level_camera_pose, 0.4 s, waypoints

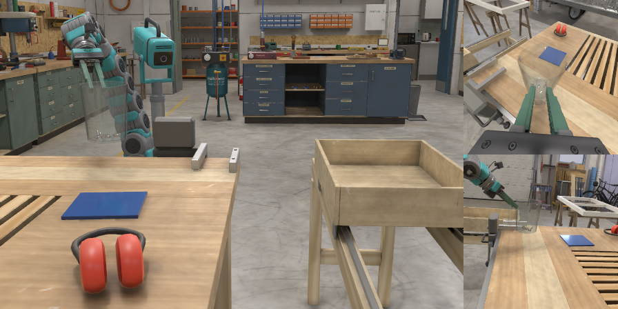R -366 151 1384, 36 63 -69, -89 0 -46, 22. Camera 1241, 0 24 97, 100 1 0
R408538596536563431411500454022

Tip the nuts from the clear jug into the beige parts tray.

R433535593539562432414499449000
